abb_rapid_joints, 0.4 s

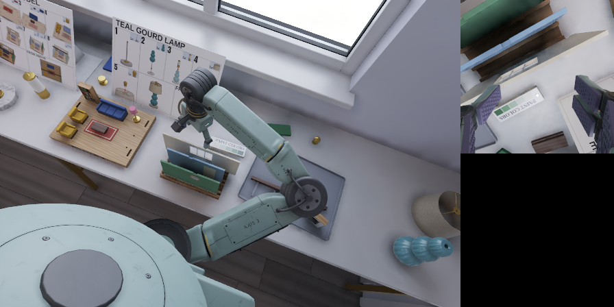R joints 53 104 -68 121 -67 99 -80, 596 76 171, 1 2 -100, 45 89 3, 90. Torso joints 578. Base. Camera 211 -86 911, 44 4 -90, 34 -93 12
MoveAbsJ [52.9,103.7,-68.0,121.3,-66.8,99.4,-79.9], vmax, fine, tool0;
g_MoveTo 89.9;
Set_torso [578.5];
Set_base [0.0,0.0,0.0];

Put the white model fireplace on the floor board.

MoveAbsJ [71.3,103.8,-66.7,124.9,-65.0,99.5,-96.0], vmax, fine, tool0;
Set_torso [579.3];
